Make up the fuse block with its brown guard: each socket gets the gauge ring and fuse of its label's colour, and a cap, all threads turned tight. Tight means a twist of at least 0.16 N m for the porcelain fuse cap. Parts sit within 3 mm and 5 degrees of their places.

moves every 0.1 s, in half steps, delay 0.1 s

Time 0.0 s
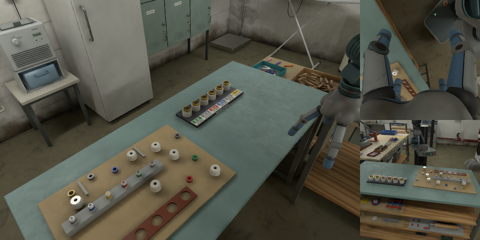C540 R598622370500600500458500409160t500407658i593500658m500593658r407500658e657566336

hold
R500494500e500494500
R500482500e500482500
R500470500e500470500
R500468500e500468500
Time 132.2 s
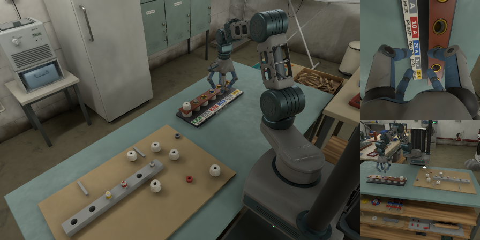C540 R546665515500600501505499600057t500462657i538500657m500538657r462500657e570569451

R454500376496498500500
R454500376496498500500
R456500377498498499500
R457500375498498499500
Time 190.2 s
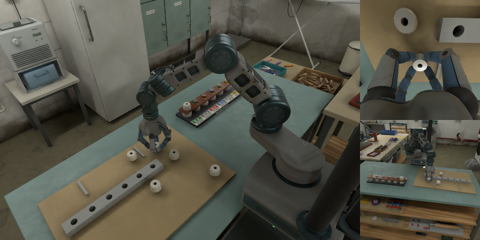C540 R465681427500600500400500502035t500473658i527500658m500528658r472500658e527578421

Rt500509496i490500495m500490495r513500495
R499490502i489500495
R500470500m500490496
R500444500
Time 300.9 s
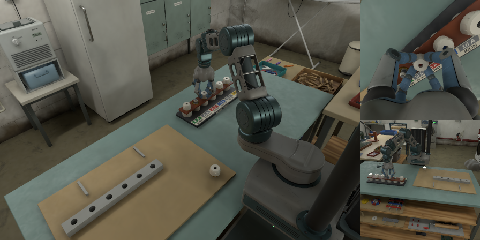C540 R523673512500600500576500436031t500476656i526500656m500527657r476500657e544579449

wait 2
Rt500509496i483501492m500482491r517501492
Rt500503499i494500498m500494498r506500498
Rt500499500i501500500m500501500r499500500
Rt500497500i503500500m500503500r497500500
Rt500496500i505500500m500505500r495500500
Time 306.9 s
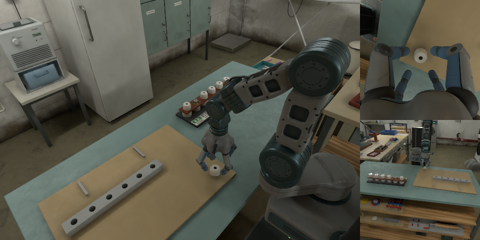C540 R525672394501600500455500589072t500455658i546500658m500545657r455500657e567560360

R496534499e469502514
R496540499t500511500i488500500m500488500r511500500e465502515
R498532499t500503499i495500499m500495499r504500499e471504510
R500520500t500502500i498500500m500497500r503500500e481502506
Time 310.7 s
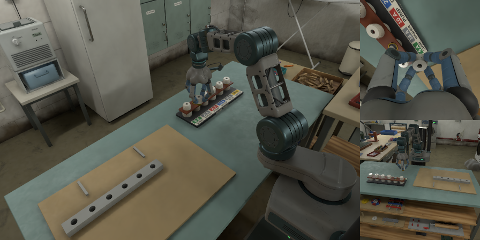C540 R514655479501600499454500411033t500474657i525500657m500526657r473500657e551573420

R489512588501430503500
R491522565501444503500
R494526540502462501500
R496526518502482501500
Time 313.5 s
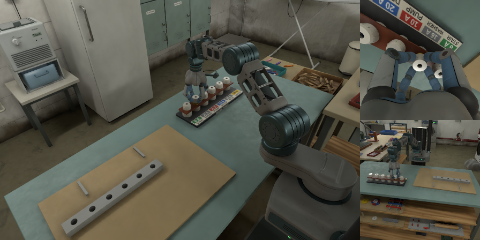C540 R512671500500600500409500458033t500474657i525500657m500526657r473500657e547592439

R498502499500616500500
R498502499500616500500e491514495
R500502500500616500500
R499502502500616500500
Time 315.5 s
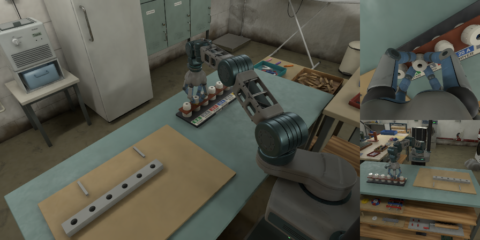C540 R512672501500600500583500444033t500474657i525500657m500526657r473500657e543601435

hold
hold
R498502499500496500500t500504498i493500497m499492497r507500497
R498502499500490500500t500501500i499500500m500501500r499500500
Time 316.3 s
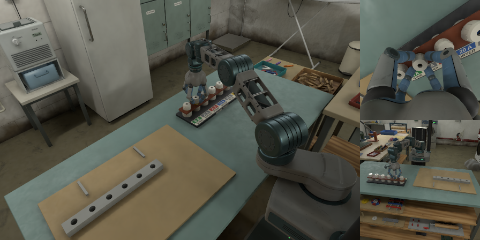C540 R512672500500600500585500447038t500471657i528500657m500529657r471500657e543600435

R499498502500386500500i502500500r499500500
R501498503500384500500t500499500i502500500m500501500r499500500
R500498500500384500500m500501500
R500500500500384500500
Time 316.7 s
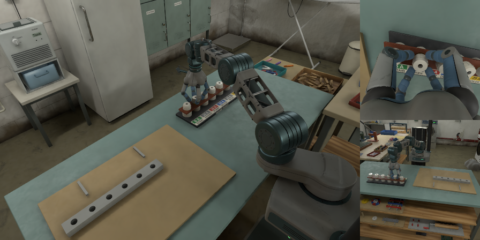C540 R512672500500600500595500531045t500468657i531500657m500532657r468500657e543599436

R500500500500384500500i501500500e501496503
R502500501500386500500
R500498500500386500500
R500498500498384499500
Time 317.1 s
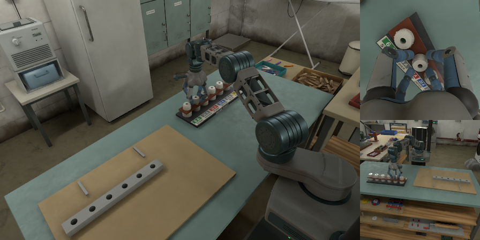C540 R512672500500600500551500586046t500468657i532500657m500532657r468500657e544598436

R502500501498384499500
R500500500500384500500
R500498500500384500500
R500500500500384500500e503496499
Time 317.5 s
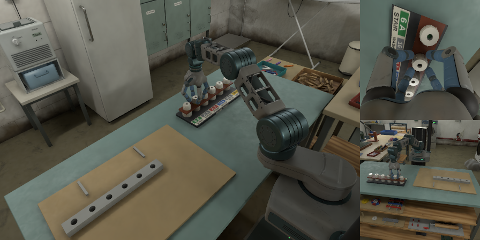C540 R512672500500600500460500592046t500468657i533500657m500532657r468500657e545595437

R500502500500386500500
R498500499500386500500
R502498501500384500500
R502498501500384500500
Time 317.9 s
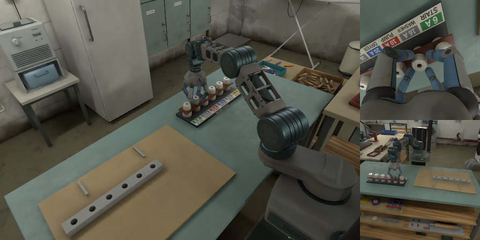C540 R511672500500600500409500542046t500468657i533500657m500532657r468500657e545594438

R501500498500384500500
R498500499500384500500
R500500500500384500500
R500500500500384500500e502498501
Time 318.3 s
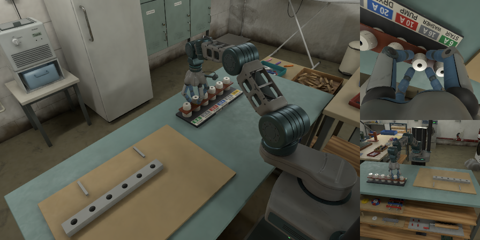C540 R512672500500600500413500451046t500468657i533500657m500532657r468500657e547592439

R500500500500384500500
R498500499500386500500
R502500501500386500500
R502498501500392500500
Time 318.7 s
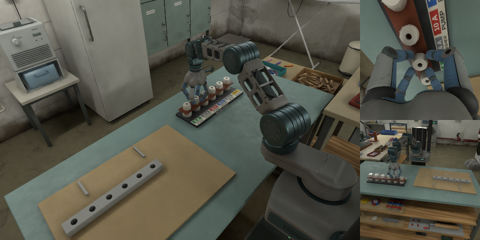C540 R512672500500600499478499403046t500468657i533500657m500532657r468500657e547591440

R500498500502430501500
hold
R500500500500496500500
hold
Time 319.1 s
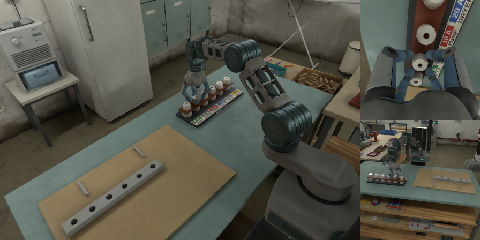C540 R512672500500600500519500402046t500468657i533500657m500532657r468500657e549590440

hold
R500500500500504500500t500505500i495500500m500495500r504500500
R500500500500510500500
R500500500500522500500t500505500i495500500m500495500r504500500
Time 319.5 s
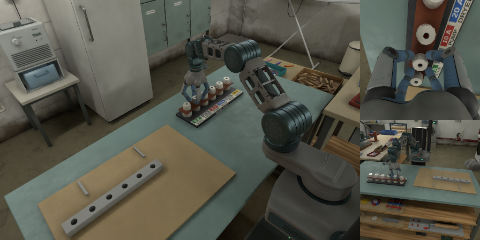C540 R512672500500600500517500402041t500470657i531500658m500531657r469500657e549590441

R500500500500538500500t500505500i495500500m500495500r504500500
R500500500500570500500t500505500i495500500m500495500r504500500
R500500500500598500500t500500499i499500500m500499500r504500501
R501500498500612500500t500502499i497500499m500497499r501500500
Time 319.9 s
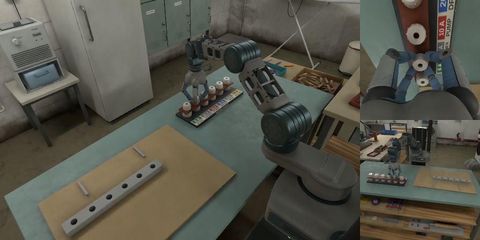C540 R512672501500600500479500402034t500474658i527500658m500527658r473500657e548590440

R501502498500616500500t500506497i491500496m500491496r506500497
R500502500500616500500t500510496i486500494m500486494r512500494e488514491
R500500500500616500500t500512496i483500493m500483493r515500493
R498500499500616500500t500511496i484500493
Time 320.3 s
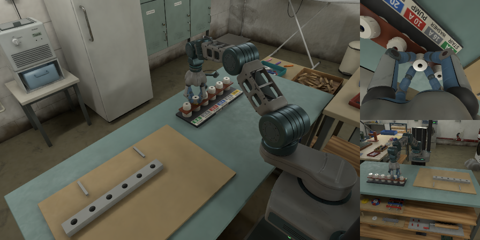C540 R512672500500600500420500440033t500474657i526500657m500526658r474500657e547592439

R498500499500616500500
R500500500500616500500
R500500500500616500500m500484493
R500500500500616500500
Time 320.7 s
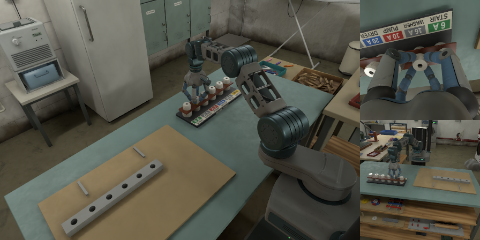C540 R512672500500600500402500520032t500475657i526500657m500526658r474500657e545593438

R500500500500616500500
R500500500500616500500e493514495
R500500500500616500500
R500500500500616500500
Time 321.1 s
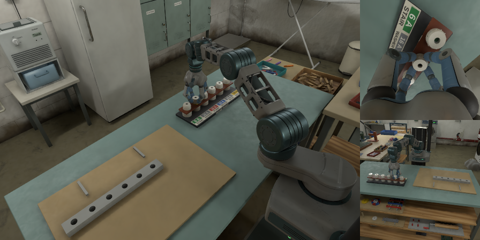C540 R512672500500600500449500586032t500475657i526500657m500526658r474500657e544595437

R500500500500616500500
R500500500502616501500
R500500500502616501500
R500500500500616500500e497514497
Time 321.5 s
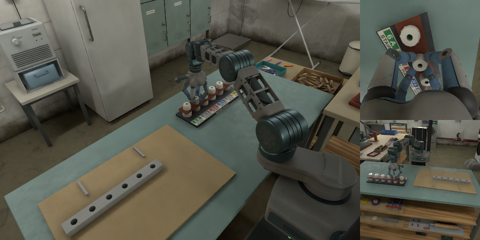C540 R512672500500600500539500592032t500475657i526500657m500526658r474500657e544597437

R500500500500616500500
R500500500500616500500
R500500500500616500500
R500500500500616500500
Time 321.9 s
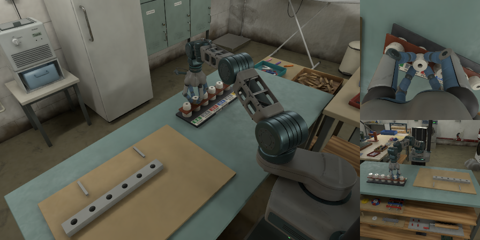C540 R512673500500600500591500542032t500475657i526500657m500526658r474500657e543599436

R500500500500616500500e498514495
R500500500500616500500
R500500500501608498500
R500500500501568498500
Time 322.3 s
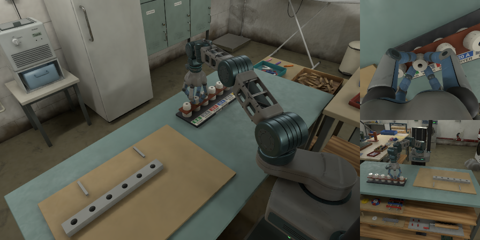C540 R512673500500600500588500452032t500475657i526500657m500526658r474500657e543601436

R500500500500528500500
hold
hold
hold
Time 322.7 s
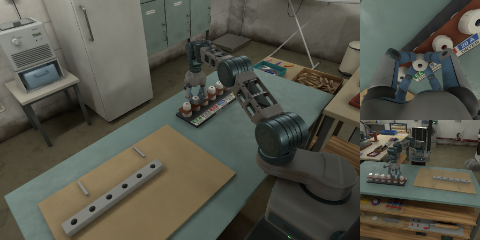C540 R512673500500600500575500434032t500475657i526500657m500526658r474500657e543602436

R501500498500494500500t500505498i492500497m500492497r507500497
R501500498500490500500t500499500i499500500m500501500r499500500
R500500500500478500500t500498500i502500500m500502500r498500500
R500500500500462500500t500496500i504500500m500504500r496500500
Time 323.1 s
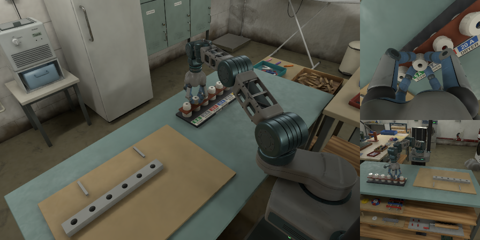C540 R512673500500600500579500438035t500473658i527500658m500527658r473500657e543601436

R500500500500430500500t500494500i506500500m500506500r494500500
R500500500500402500500i505500500e502494501
R500500500500388500500m500503500r497500500
R500500500500384500500
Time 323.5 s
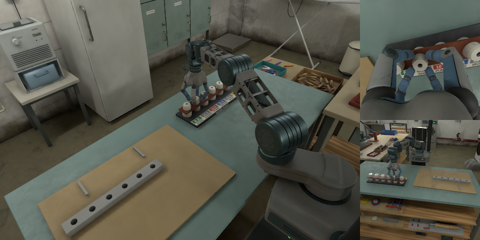C540 R512673500500600500598500479045t500468658i532500658m500532658r468500657e543600436

R500498500500384500500e502492501
R500500500500384500500
R500500500500384500500
R500500500500384500500
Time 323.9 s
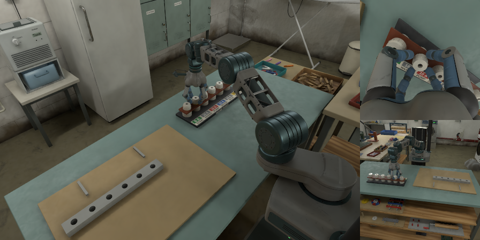C540 R512673500500600500575500567047t500467658i533500658m500533658r467500657e543599436

R500498500498384499500e503494503
R500500500498384499500
R500500500500386500500
R502500501500386500500e502494501
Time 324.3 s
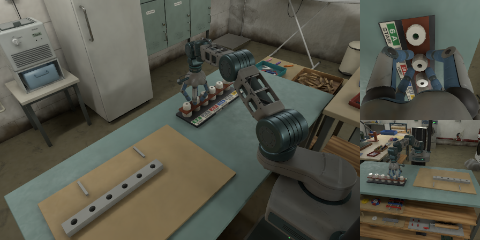C540 R512673500500600500501500600047t500467658i533500658m500533658r467500657e544597437

R501498498500384500500
R500500500500384500500
R502500501500384500500
R500500500500384500500
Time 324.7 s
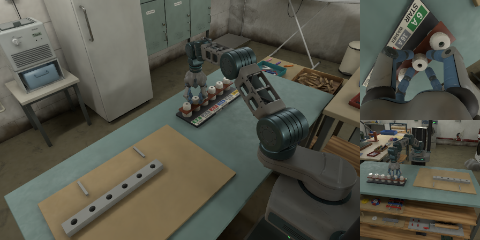C540 R512673500500600500434500575047t500467658i533500658m500533658r467500657e545595437

R498500499500384500500
R500500500500384500500e501500503
R500500500501386498500
R499500497501386498500
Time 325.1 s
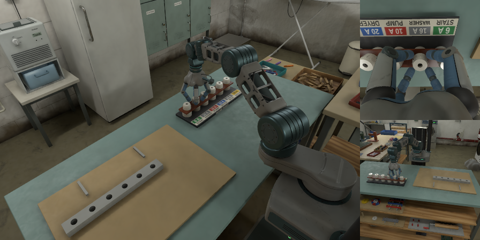C540 R512673501500600500400500501047t500467658i533500658m500533658r467500657e546593438

R500500500500384500500
R504500501500384500500
R500498500500384500500
R498498499500384500500
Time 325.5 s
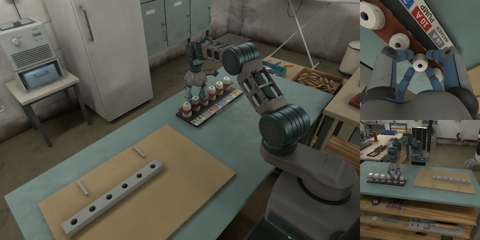C540 R512673500500600500440500420047t500467658i533500658m500533658r467500657e547592439

R500500500500384500500
R502500501500392500500
R500500500500432500500
R500500500500474500500
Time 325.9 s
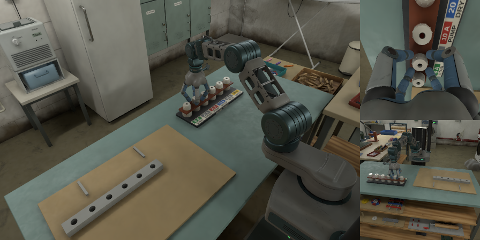C540 R512673500500600500514500401047t500467658i533500658m500533658r467500657e548590441

R500500500
hold
hold
Rt500505500i494500500m500494500r504500500
hold
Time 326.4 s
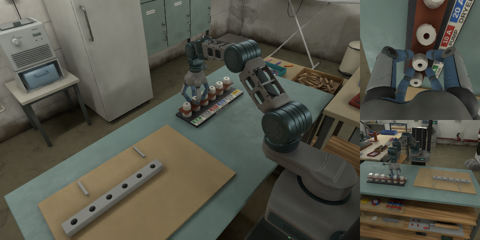C540 R512673500500600500519500402047t500467658i533500658m500533658r467500657e549590441

Rt500505500i494500500m500494500r504500500
Rt500505500i494500500m500494500r504500501
Rt500505500i499500500m500499500r504500501
Rt500500499r505500500
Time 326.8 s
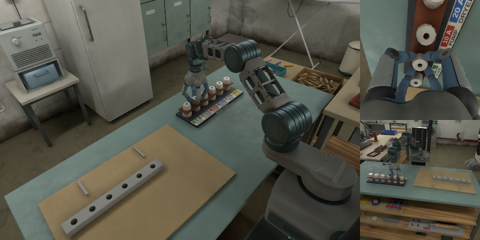C540 R512673500500600500519500402036t500472658i528500658m500527658r472500657e549590441

Rt500504498i492500497m500492497r505500498
Rt500510496i483500493m500483493r513500494
Rt500513495i479500491m500479491r517500492
Rr517500492
R500500500500510500500m500481491
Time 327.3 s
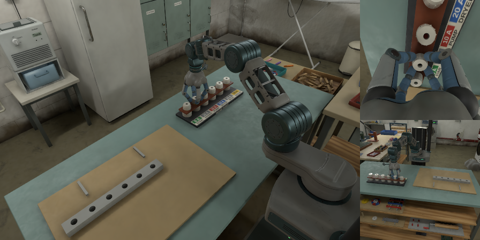C540 R512673500500600500519500402033t500474657i526500658m500526658r474500658e549590441

R500500500500530500500
R500500500500558500500
R500500500500588500500t500513495i480500491m500480491r517500492
R500500500500608500500t500514494i477500489m500478489r520500490e488510491
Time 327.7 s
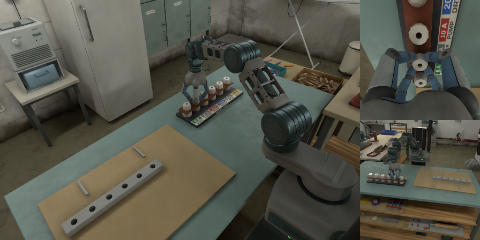C540 R512673500500600500489500401032t500474657i526500658m500526658r474500657e548590441

R500500500500616500500t500516493i475500488m500475488r522500489
R500500500500616500500i474500487m500474487r523500488
R500500500500616500500
R500500500500616500500
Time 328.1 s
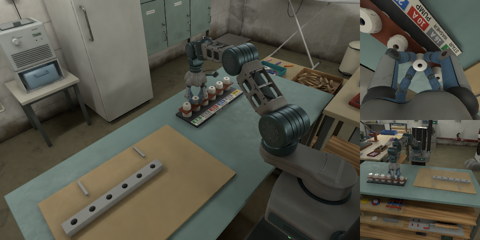C540 R512673500500600500420500440032t500474657i526500658m500525658r474500657e546592439

R500500500500616500500
R500500500500616500500
R500500500500616500500e494512493
R500500500500616500500
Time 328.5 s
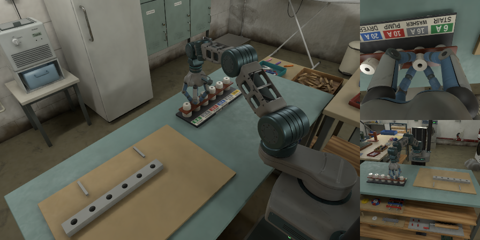C540 R512673500500600500402500520032t500474657i526500658m500525658r474500657e546593438

R500500500500616500500
R500500500500616500500
R500500500500616500500
R500500500500616500500e496512494
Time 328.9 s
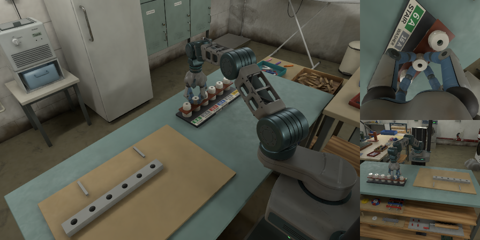C540 R512673500500600500449500586032t500474657i526500658m500525658r474500657e545595437

R500500500500616500500
R500500500500616500500
R500500500500614500500
R500500500500616500500e497510497
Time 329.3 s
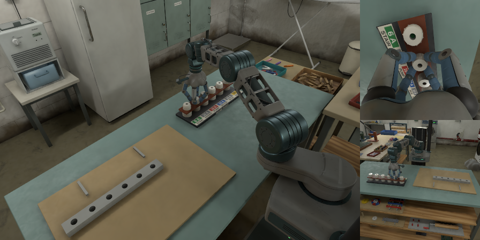C540 R512673500500600500520500598032t500474657i525500658m500525658r474500657e544597437

R500500500500616500500
R500500500500616500500
R500500500500616500500e497510497
R500500500500616500500
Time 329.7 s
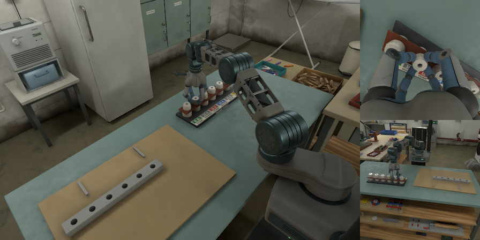C540 R512673500500600500591500542032t500474657i525500658m500525658r474500657e543599436

R498500499500616500500t500514494i478500489m501478489r520500490
R500500500500616500500t500515493i475500487m501476488r522500489e496512499
R501500498500618500500t500515493i475500487m501474487r523500488
R501502498501596498500m501474487
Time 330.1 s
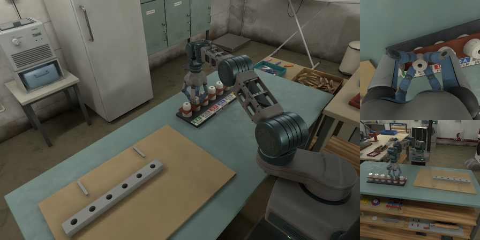C540 R512673501500600500593500463032t500475657i524500657m500526658r473500657e543601436

R499502497500550500500m501474487
hold
R501502498500506500500
hold
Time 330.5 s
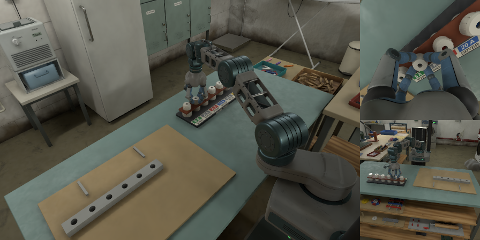C540 R512673501500600500577500437031t500475657i525500657m500525658r474500657e543602435

hold
Rt500511495i481500491m501481491r518500492
Rt500504499i493500498m500493498r506500498
Rt500499500i501500500m500501500r499500500
R498500499t500497500i503500500m500503500r497500500
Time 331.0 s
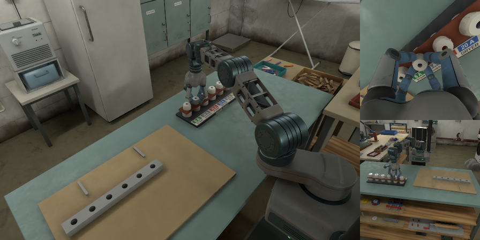C540 R512673500500600501577500436032t500475657i525500658m500526658r474500657e543601435

Rt500495500i505500500m500505500r495500500
R500502500t500492500i509500499m500509499r491500500
Rm500507499r494500500
Ri504500499m500504499
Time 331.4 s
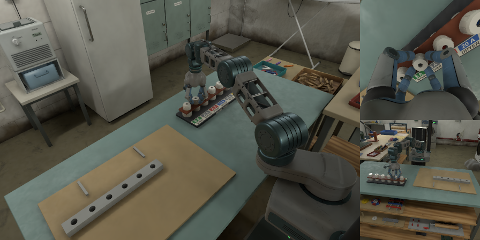C540 R512673500500600500576500435043t500469657i531500658m500531658r469500657e542602435

R500496500t500499500i501500500
R500482500r497500501
R500462500
R501434498r499500500
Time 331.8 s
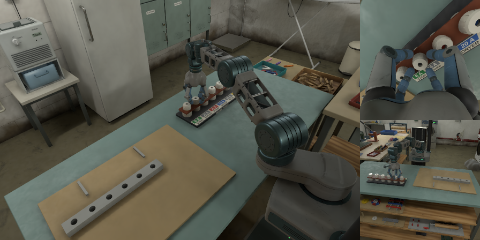C540 R512673500500600500576500435051t500465657i534500657m500535657r467500657e543601435

R504414495
R515404478e506466479
R531408458e505458457
R545422436e503452429
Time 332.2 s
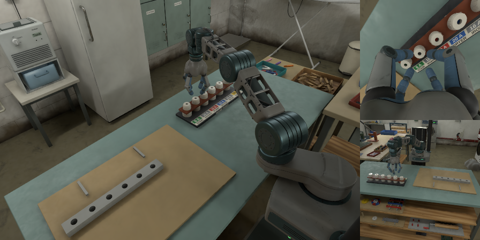C540 R513656499500600501576500435051t500465657i535500657m500535657r465500657e544595433

R552440423e506450415
R552458423
R549468433
R542476445
